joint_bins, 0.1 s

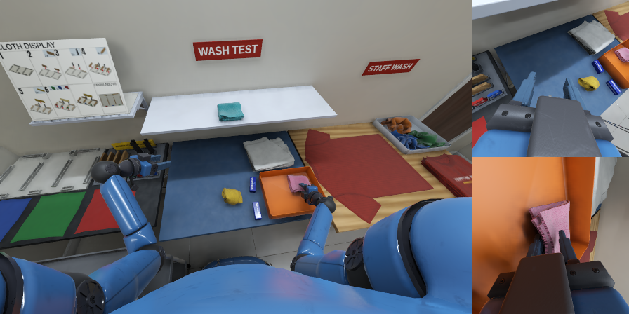R joints 43 -2 84 40 -51 -151, 492 -444 822, 74 0 -67, 67 1 74, 34. L joints 26 12 115 45 -97 -46, 565 278 1095, 61 -48 -62, -62 -79 0, 58. Torso joints 752. Base. Head -6 52. Camera 105 -8 1671, 61 -7 -79, -11 -99 0

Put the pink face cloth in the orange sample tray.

128 128 128 127 127 129 98 128 128 128 128 128 128 157 128 128 128 128 128 128
